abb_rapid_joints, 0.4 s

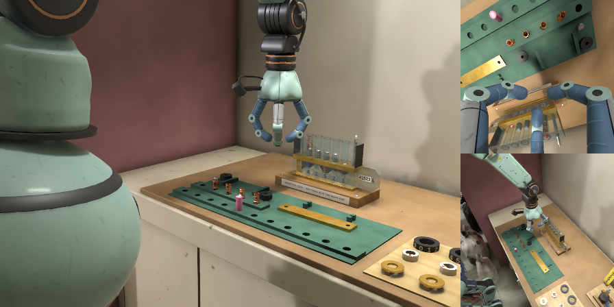R joints -4 36 105 -2 32 -31, 472 37 109, 0 -1 -100, 80 60 0, 33, tips 0 -24 132, 21 12 132, -21 12 132. Torso joints 275. Base. Camera -265 -565 341, 68 68 -26, 71 -70 1
MoveAbsJ [-4.4,35.5,104.7,-1.7,32.0,-31.2], vmax, fine, tool0;
g_MoveTo 32.6;
Set_thumb [0.0,-24.2,132.4];
Set_index [21.2,12.2,132.4];
Set_middle [-21.0,12.2,132.3];
Set_torso [274.7];
Set_base [0.0,0.0,0.0];

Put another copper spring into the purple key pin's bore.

MoveAbsJ [-12.5,36.7,114.8,-5.1,21.2,-29.7], vmax, fine, tool0;
g_MoveTo 33.1;
Set_thumb [0.0,-24.6,132.3];
Set_index [21.3,12.3,132.3];
Set_middle [-21.1,12.1,132.2];
Set_base [-0.1,0.0,0.0];
